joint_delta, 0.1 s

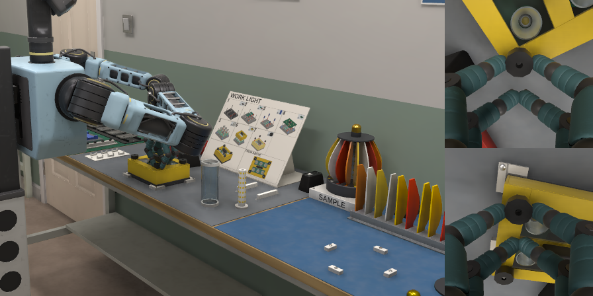R joints 66 19 -72 100 -111 103 154, 424 -15 76, 0 0 -100, -20 98 0, 19, tips 18 -18 131, 19 17 131, -19 6 128, -19 -6 128. L joints 95 33 -104 90 -86 79 -154, 511 134 76, 0 0 -100, -87 50 0, 19, tips 19 18 130, 19 -17 130, -19 -6 127, -19 6 126. Torso joints 652. Base. Camera -574 -1484 604, 62 74 -26, 77 -64 2

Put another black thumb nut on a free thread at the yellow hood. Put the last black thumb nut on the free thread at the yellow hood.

R490503509505493508598485t500514495i499480492m500491496r500509496 L495495505490500502398485t499489496i501518493m500505498r500495498 B500500500
